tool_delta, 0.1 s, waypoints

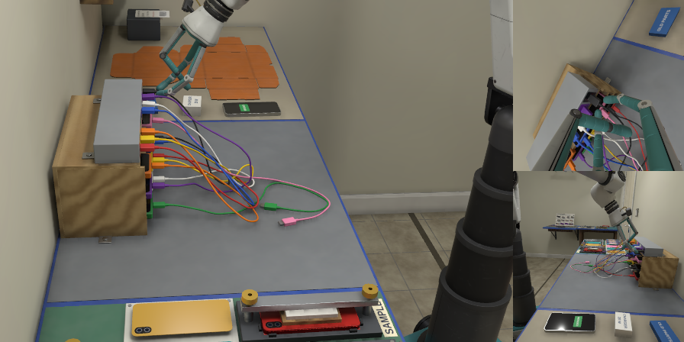R -186 563 1308, -59 81 -7, 80 59 10, 46, tips 0 53 154, 15 9 199, -16 8 199. Base. Camera 1596, 3 50 86, 100 -5 0

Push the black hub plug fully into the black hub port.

R500501501500500500501t500500500i501499500m499500500 B501500500
